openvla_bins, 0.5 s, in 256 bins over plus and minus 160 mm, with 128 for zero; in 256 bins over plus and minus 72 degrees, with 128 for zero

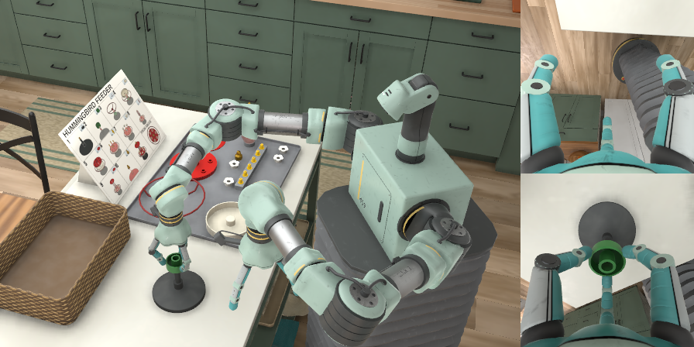R -227 232 1669, -1 78 63, 99 -8 12, 50, tips 0 -33 146, 29 16 147, -29 16 146. L 1 240 1357, -1 78 63, -28 -60 75, 142, tips 0 82 147, 71 -41 147, -71 -41 147. Base. Camera 1362, 1 -78 -63

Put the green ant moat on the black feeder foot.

127 137 135 128 128 128 63 128 128 128 128 128 128 128 128 128 128 128 128 128 128 128 255 128 128 128 128 128 128 128 128 128 128 128 128
